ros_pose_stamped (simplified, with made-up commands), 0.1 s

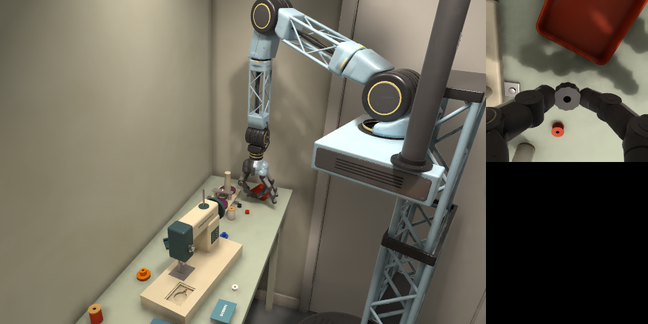R 576 -73 56, 1 0 -100, -90 -43 -1, 21, tips 0 -23 174, 30 96 176, 0 21 177, -30 97 176. Camera -188 999 817, 56 -72 -42, -78 -63 3
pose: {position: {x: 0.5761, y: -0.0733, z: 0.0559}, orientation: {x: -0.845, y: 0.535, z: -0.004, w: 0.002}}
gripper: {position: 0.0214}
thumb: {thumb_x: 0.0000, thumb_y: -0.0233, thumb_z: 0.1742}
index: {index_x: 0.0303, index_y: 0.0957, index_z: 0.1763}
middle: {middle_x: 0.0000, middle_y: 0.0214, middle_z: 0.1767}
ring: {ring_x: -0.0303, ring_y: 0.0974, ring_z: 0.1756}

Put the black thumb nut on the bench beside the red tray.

pose: {position: {x: 0.5621, y: -0.0813, z: 0.0333}, orientation: {x: -0.823, y: 0.567, z: -0.002, w: 0.003}}
gripper: {position: 0.0069}
thumb: {thumb_x: 0.0000, thumb_y: 0.0101, thumb_z: 0.1574}
index: {index_x: 0.0303, index_y: 0.0961, index_z: 0.1757}
middle: {middle_x: 0.0000, middle_y: -0.0288, middle_z: 0.1455}
ring: {ring_x: -0.0303, ring_y: 0.0977, ring_z: 0.1754}
